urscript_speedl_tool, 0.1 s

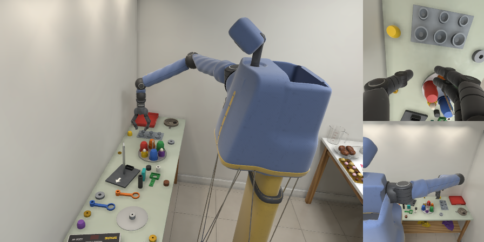R -239 1060 1909, 3 99 -12, 100 -4 -2, 49, tips 0 -36 176, 15 35 178, -15 35 178. Base. Camera 1979, 4 46 89, 100 -8 0

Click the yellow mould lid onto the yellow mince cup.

speedl(in_tool([0.064, -0.085, -0.012, 0.15, -0.13, 1.15]), a=5)
rq_move(174)
set_thumb([0.000, 0.000, 0.000])
set_index([0.000, 0.000, 0.000])
set_middle([0.000, 0.000, 0.000])
set_base([0.000, 0.000, 0.00])
